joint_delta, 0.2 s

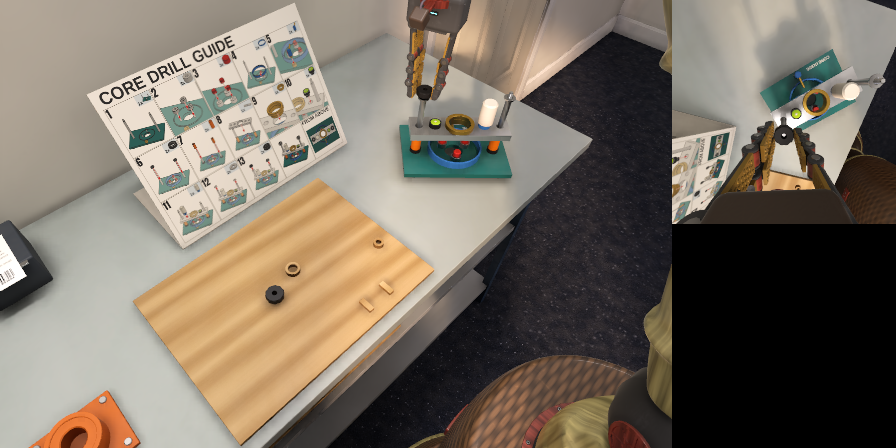R joints 31 24 17 76 0 63 42, 597 -336 179, 0 0 -100, -95 -30 0, 30. Torso joints 131. Camera 170 294 700, 46 -42 -78, -69 -72 -1

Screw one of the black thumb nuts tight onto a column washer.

R499496502502498494792490
